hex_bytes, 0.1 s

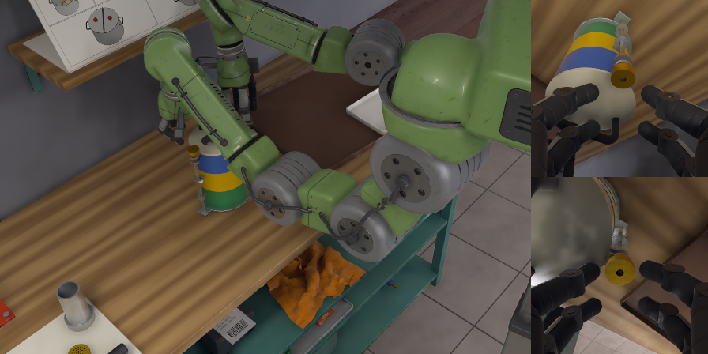R -99 807 1113, 8 100 -2, 14 1 99, 33, tips 18 -24 146, 18 25 147, -18 25 147, -18 -25 146. L -197 775 1010, 1 94 35, -100 0 4, 35, tips 18 26 147, 18 -26 146, -18 -26 146, -18 26 146. Base. Camera 997, -4 67 74, 100 6 0

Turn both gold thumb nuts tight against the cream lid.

800800800800800800B81800800800800800800800800800800800800804801850814800835B6D800800800800800800800800800800800800800800800
